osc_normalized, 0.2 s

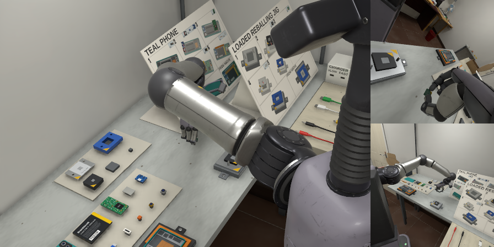R 92 -543 74, 0 0 -100, 54 84 0, 4, tips 14 25 92, 16 47 92, 6 36 57, -8 35 51. Base. Camera 454 375 900, -27 -74 -61, -92 38 -6

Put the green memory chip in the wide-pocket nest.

[-0.078, 0.056, 0.000, 0.001, -0.003, 0.223, 1.00, 0.000, 0.000, 0.000, 0.000, 0.000, 0.000, 0.000, 0.000, 0.000, 0.000, 0.000, 0.000, 0.000, 0.000, 0.000]
